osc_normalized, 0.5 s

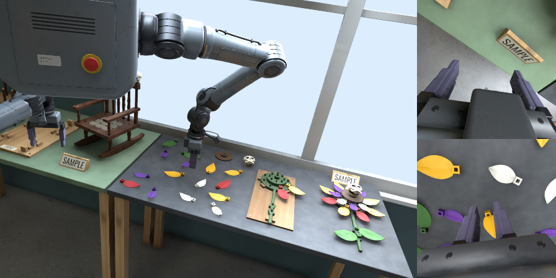R 200 -393 71, 0 0 -100, -98 22 0, 27. L 250 169 123, 0 0 -100, 0 -100 0, 94. Base. Camera -874 -181 739, 87 -21 -45, -17 -98 13

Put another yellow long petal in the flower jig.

[0.064, 0.259, -0.216, 0.000, -0.001, 0.056, 0.43, 0.000, 0.000, 0.000, 0.000, 0.000, 0.000, -1.00, 0.000, 0.000, 0.000]
